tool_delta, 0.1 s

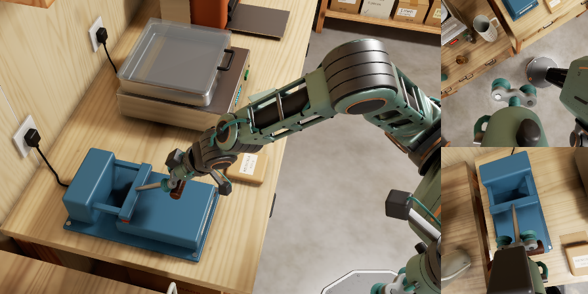R -115 873 602, -60 79 15, 25 1 97, 40. L 227 566 224, -21 96 17, 86 10 50, 40. Camera 1045, 0 78 62, 100 -1 0

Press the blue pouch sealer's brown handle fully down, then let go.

R485499509500500500500 L500500500
